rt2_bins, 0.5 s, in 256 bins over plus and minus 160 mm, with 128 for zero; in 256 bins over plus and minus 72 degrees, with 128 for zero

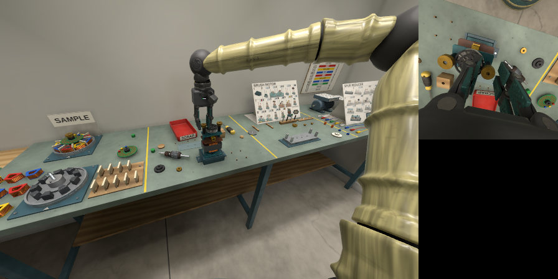R 677 -148 204, 1 0 -100, -3 100 0, 33. Base. Head -15 33. Camera 136 -24 479, 81 -22 -54, -27 -96 0

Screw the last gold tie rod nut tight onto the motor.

0 128 128 128 127 128 233 179 128 128 128 128 128
